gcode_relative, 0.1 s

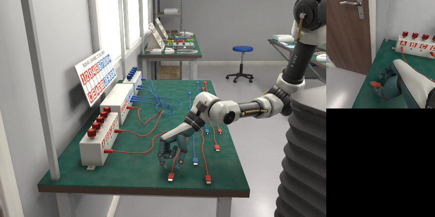R 422 -288 36, 29 44 -85, 83 -56 0, 11, tips 15 28 124, 15 65 125, 6 43 74, -10 41 66, -21 40 59. Base. Camera 780 389 507, -41 -84 -35, -89 45 -1

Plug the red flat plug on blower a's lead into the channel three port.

G91 G1 X0.5 Y0.3 Z-5.6 A0.0 B0.0 C0.0 S11.4
